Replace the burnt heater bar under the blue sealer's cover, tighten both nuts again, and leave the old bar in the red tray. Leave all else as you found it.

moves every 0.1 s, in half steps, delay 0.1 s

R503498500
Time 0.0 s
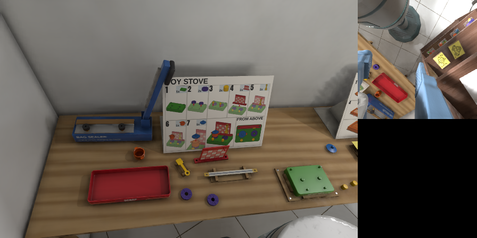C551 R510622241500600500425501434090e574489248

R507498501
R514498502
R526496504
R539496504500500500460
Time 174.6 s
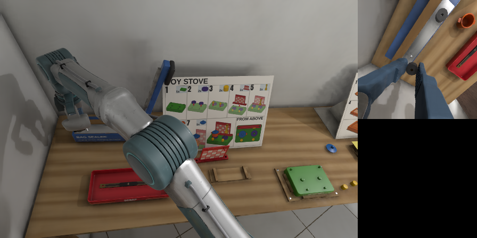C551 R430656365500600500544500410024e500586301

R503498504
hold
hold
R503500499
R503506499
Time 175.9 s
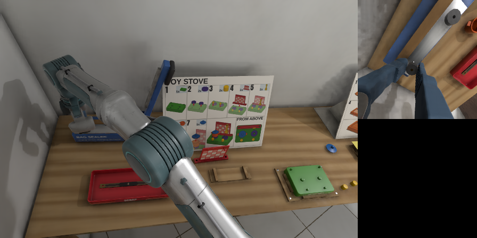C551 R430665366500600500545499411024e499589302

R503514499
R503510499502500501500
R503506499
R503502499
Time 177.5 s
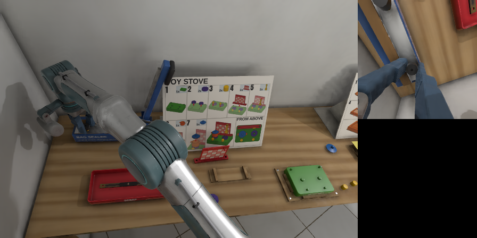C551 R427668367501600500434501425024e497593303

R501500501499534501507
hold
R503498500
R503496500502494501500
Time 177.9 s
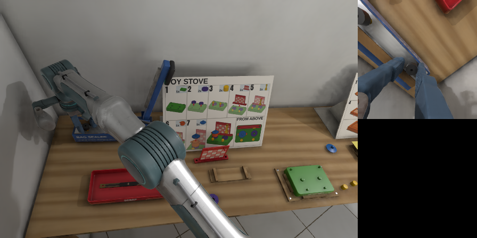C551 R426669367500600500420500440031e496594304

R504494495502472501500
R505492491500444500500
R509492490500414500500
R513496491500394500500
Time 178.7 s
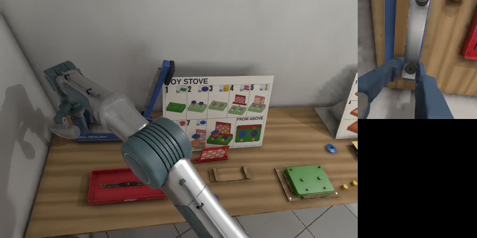C551 R430668365500600500518500402031e499588302

R515498506500384500500
R513498509500384500500
R511500512502382501500
R510500513503386500500
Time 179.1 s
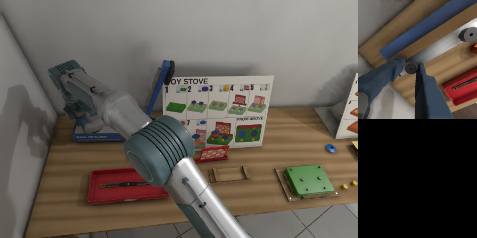C551 R432668367500600500586500448031e500588303

R505500511502404499500
R499498506500426500485
R500498502500458500500
hold
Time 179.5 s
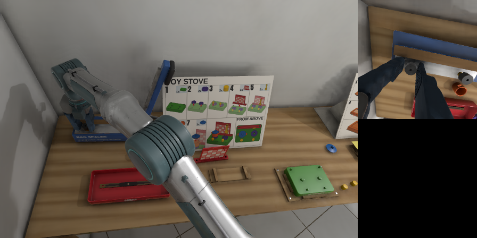C551 R432668369500600499600500510031e500590304

hold
R504496499500500500500
hold
R504496499500506500500
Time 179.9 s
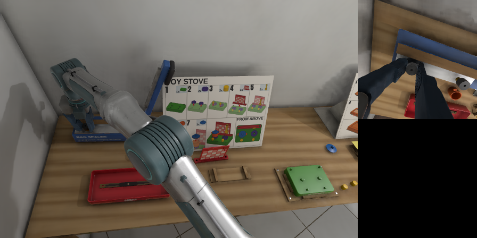C551 R432668370500600500599500513024e500590304

R503496494500528500500
R501496492500556500500
R500496490500586500500
R499496488500606500500
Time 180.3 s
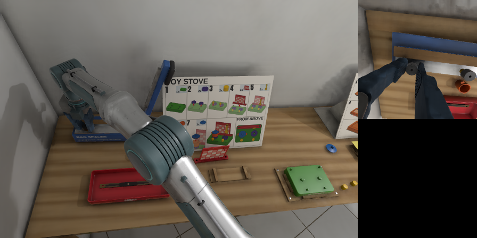C551 R432668368500600500597500475024e500589303

R495496489500614500500
R495496489498616501500
R491496492498616501500
R490496494499616502500
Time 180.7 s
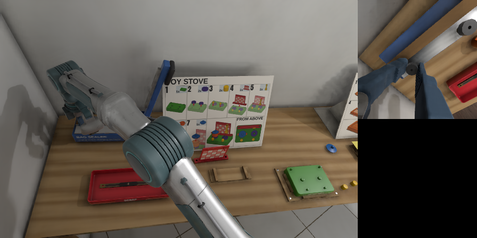C551 R430668366501600500546500411024e499589302

R490496497499618502500
R490496499499618502500
R490496501500616502500
R490496504498612502500
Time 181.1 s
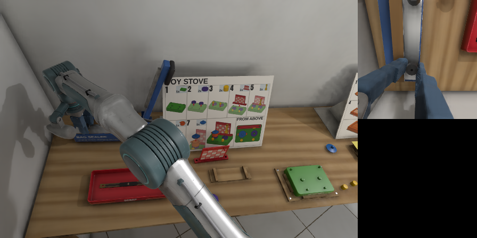C551 R428668366501600500464500407024e498591302

R493496505499596503500
R496496505498574501500
R500496503500542500500
hold
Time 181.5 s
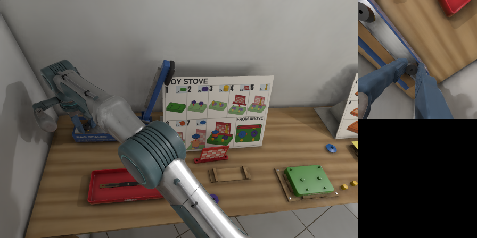C551 R427668367501600500421500439024e496594303

R503496500502502501500
hold
hold
hold
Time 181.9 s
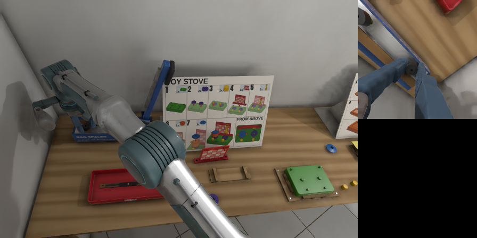C551 R427668367501600500420501440024e497594303

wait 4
R503496500499500502510
R503496500499500502507
hold
hold
R504496498500484500500
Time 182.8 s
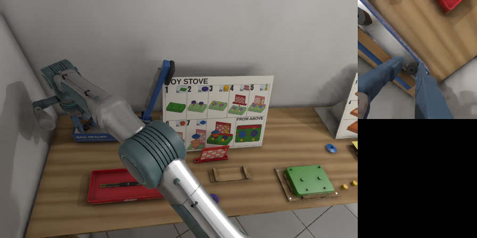C551 R426668367500600500420500440031e497594304

R505494494502458501500
R508492491502430501500
R513494490500404500500
R516498491502388499500
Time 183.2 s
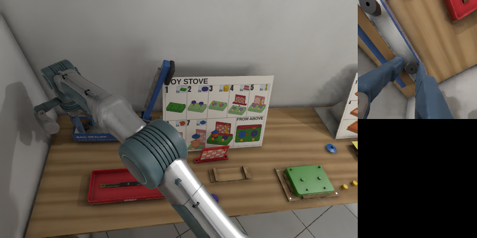C551 R427668366500600500447500415031e498591302

R517498494502384499500
R516496498500384500500
R516496503500384500500
R517498505500384500500
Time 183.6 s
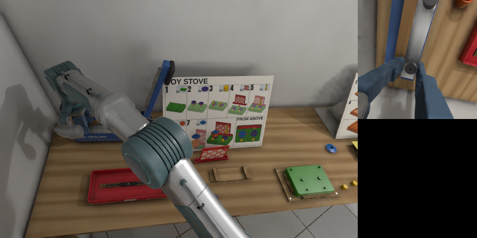C551 R430668366500600500528500404031e500588302

R515498506502384501500
R512498511502382501500
R510500513501382499500
R507502512502394499500
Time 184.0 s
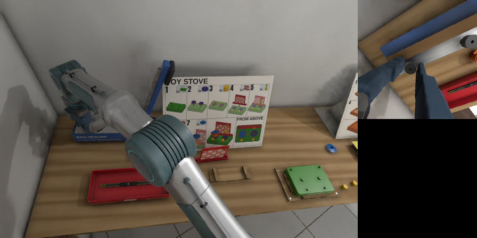C551 R433668368500600500591500458031e501588303

R501500508500414500500
R499496504500442500485
R500496502500474500500
hold
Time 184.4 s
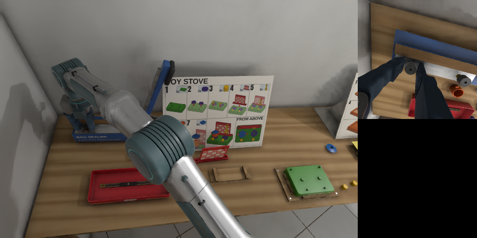C551 R432668370500600500599500512025e500590304

hold
R504498497502516500500
R503498494500542500500
R503498490500572502500
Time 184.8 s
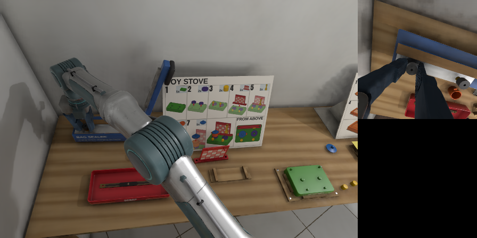C551 R432668369501600500600499505024e500590304

R500498488500598502500
R498498488498612500500
R496498489498616501500
R495498492498616501500
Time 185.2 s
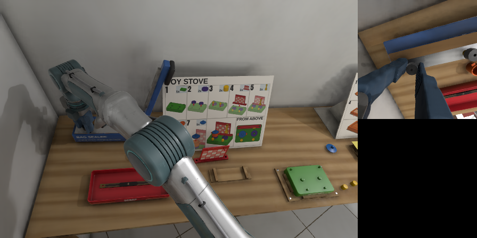C551 R431668367500600500579500438024e500588302

R493498493499618501500
R491498496499618502500
R490498498497616501500
R492498501498616502500
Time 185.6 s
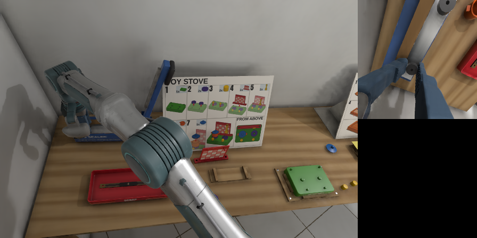C551 R429668366501600500505500400024e498590302

R492498504500616502500
R493498506501606502500
R496498505498588501500
R498498504498558501510
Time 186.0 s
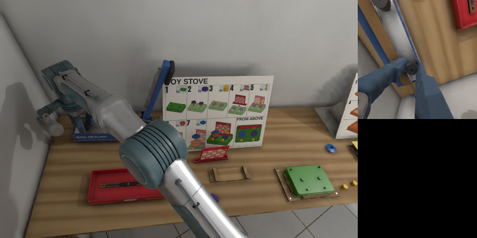C551 R427668367501600500433500426024e497593303

R501498501501526501507
R504498501502506501500
hold
R504496498500484500500
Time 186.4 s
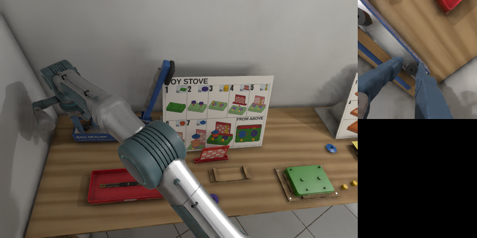C551 R427668367500600500420500440034e497593303

R505494494500458500500
R508494491500428500500
R510494490500402500500
R514496492501388502500
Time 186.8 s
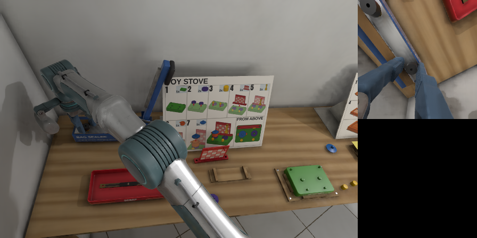C551 R427668366500600500447500415031e497591302

R518496496501384502500
R518498500500384500500
R516498502500384500500
R515498505500384500500
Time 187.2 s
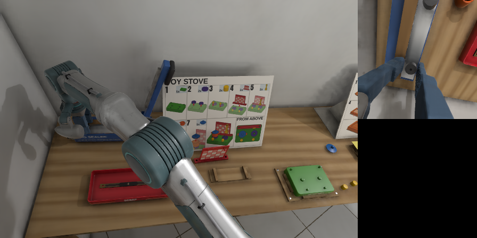C551 R430668366500600500528500404031e500588302

R516496509502384501500
R512498511503384499500
R508500512501384499500
R504502511502394499500
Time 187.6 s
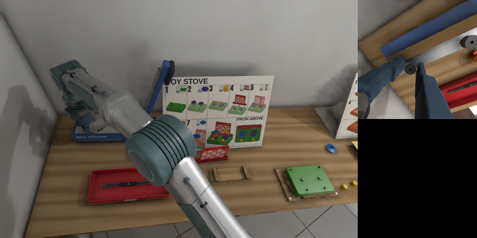C551 R432668368500600500591500458031e500588303

R501500510500412500500
R501496506500442500485
R500496502500474500500
R502498498
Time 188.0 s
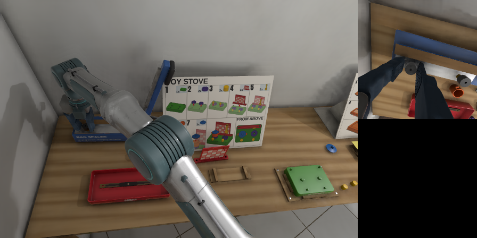C551 R432668370500600499599500511031e500590304

hold
hold
hold
R504498497500514502500
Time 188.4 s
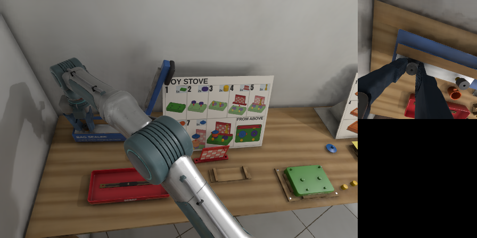C551 R432668370501600500599499512024e500590304

R503498492500540502500
R503498490500572500500
R500498488500598500500
R498498486500612500500
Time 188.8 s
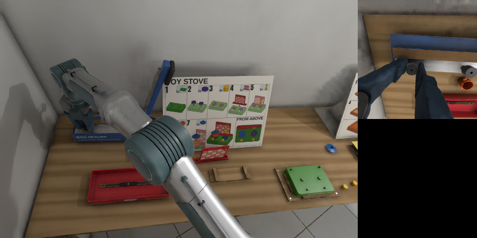C551 R432668368500600500594500466024e500589303

R496498489500616500500
R494498490498618501500
R492498491499618501500
R491498496499616502500
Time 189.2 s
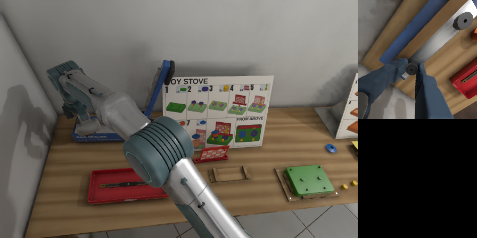C551 R430668366500600500536500407024e499589302

R490498498499616502500
R490498500498616502500
R490498502498616502500
R493498506501606502500
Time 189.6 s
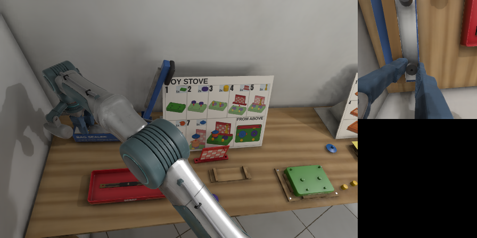C551 R428668366500600500454500411024e497591303

R495498507500588500500
R498498504500558500500
R500498503501526501500
hold
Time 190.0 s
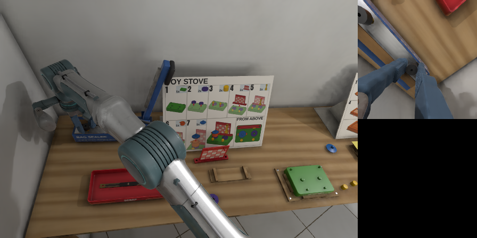C551 R427668367501600500420500440024e497594303

hold
R502498501500500500510
R502498501500500500507
hold
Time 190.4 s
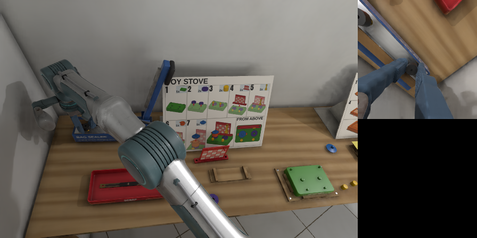C551 R427668367501600500420500440024e496594304

hold
R506498499502494501500
R506496495502472501500
R507494490500444500500
